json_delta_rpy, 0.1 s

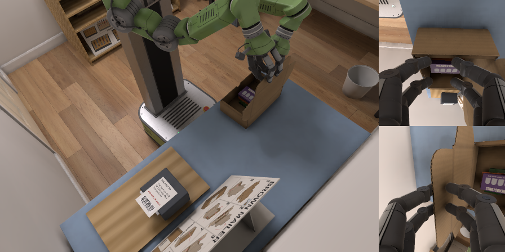R 609 -22 236, 53 0 -85, -85 0 -53, 10, tips 19 -12 147, 18 14 147, -18 13 147, -18 -13 147. L 522 92 91, 0 -57 -82, 100 0 0, 30, tips 18 22 146, 18 -24 146, -18 -23 147, -18 23 147. Base. Camera 902 -591 939, -42 31 -85, 70 71 -9

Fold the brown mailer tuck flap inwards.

{"right": {"position": {"x": -2.1, "y": -0.3, "z": 0.0}, "rotation": {"roll": 0.1, "pitch": -3.4, "yaw": 0.1}, "grip": 0.00, "thumb": {"thumb_x": 0.0, "thumb_y": 1.6, "thumb_z": 0.0}, "index": {"index_x": 0.0, "index_y": -1.5, "index_z": 0.0}, "middle": {"middle_x": 0.0, "middle_y": -1.5, "middle_z": 0.0}, "ring": {"ring_x": 0.0, "ring_y": 1.5, "ring_z": 0.0}}, "left": {"position": {"x": 0.3, "y": 0.0, "z": -0.2}}}
